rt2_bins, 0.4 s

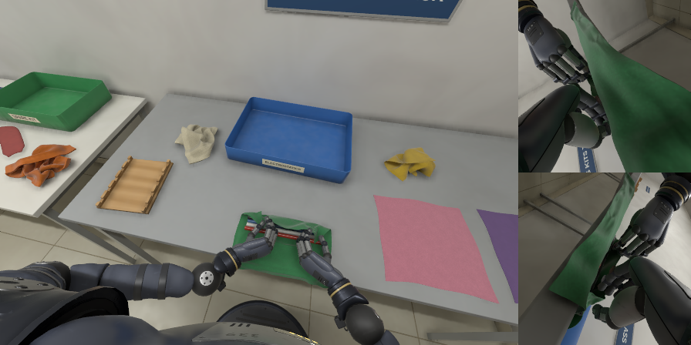R 373 -107 39, 98 -5 -20, 5 100 0, 22, tips 15 28 124, 21 66 126, 4 65 125, -13 66 122, -28 68 109. L 391 45 37, 98 -5 -17, 5 100 0, 0, tips 15 -45 122, 21 -56 125, 4 -55 124, -13 -53 122, -28 -55 109. Base. Head 10 52. Camera 124 13 641, 60 11 -79, 17 -98 0

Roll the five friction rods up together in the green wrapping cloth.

0 112 125 134 130 158 125 193 128 128 128 128 128 128 128 129 128 128 129 128 128 128 128 128 128 128 128 128 128 255 128 128 128 128 128 128 128 128 128 128 128 128 128 128 128 128 128 128 128 128
